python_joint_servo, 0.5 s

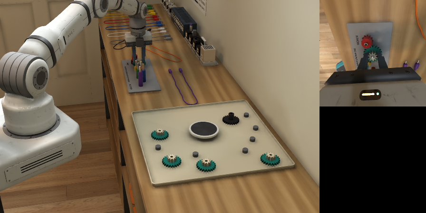R joints -27 71 45 0 64 144, 716 342 43, 0 1 -100, 89 -45 0, 27. Torso joints 580. Base. Camera -367 -1116 837, 55 67 -49, 77 -64 -1
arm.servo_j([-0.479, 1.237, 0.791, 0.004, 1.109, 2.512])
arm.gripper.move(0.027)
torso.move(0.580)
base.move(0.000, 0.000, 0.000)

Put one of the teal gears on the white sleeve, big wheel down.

arm.servo_j([-0.479, 1.248, 0.785, 0.004, 1.104, 2.512])
arm.gripper.move(0.041)
